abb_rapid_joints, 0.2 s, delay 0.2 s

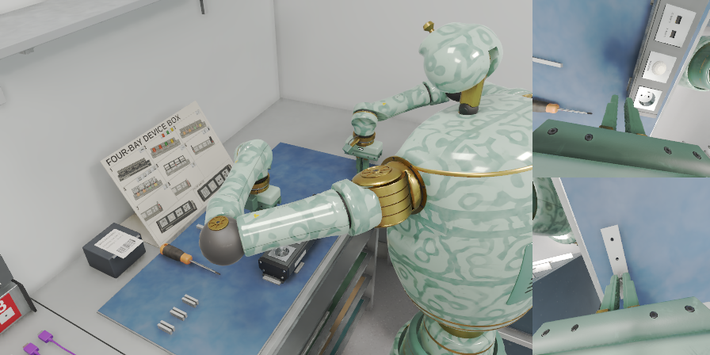R joints 93 28 -101 93 -124 90 -76, 507 -120 36, 0 0 -100, 90 43 0, 8. L joints 80 74 -73 123 121 -111 -160, 403 337 125, 0 -1 -100, -90 -43 0, 13. Torso joints 281. Base. Camera -416 778 904, 72 -41 -56, -54 -84 -8
T_ROB_R: MoveAbsJ [92.8,28.0,-101.3,92.6,-123.9,90.3,-76.2], vmax, fine, tool0;
T_ROB_R: g_MoveTo 7.7;
T_ROB_L: MoveAbsJ [79.8,73.9,-72.5,123.3,121.0,-111.4,-159.7], vmax, fine, tool0;
T_ROB_L: g_MoveTo 12.6;
Set_torso [280.8];
Set_base [0.0,0.0,0.0];

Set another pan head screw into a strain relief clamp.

T_ROB_R: MoveAbsJ [94.6,28.4,-100.9,93.5,-123.0,91.8,-76.6], vmax, fine, tool0;
T_ROB_R: g_MoveTo 0.0;
Set_base [-0.1,0.0,0.0];
